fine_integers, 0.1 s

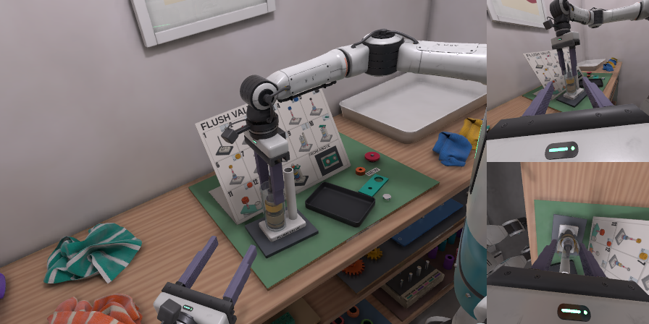R 532 -19 153, 0 0 -100, 85 -52 0, 57. L 502 191 177, 15 -99 0, -99 -15 0, 75. Base. Camera 162 523 682, 53 -65 -55, -83 -54 -15
53187,-1894,15349,-27416,-15334,-37,5653,50216,19077,17670,13236,-11367,13186,7483,0,0,0

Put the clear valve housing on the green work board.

53184,-1890,15801,-27414,-15336,-37,5475,50213,19078,17673,13234,-11369,13189,7483,-8,0,-2
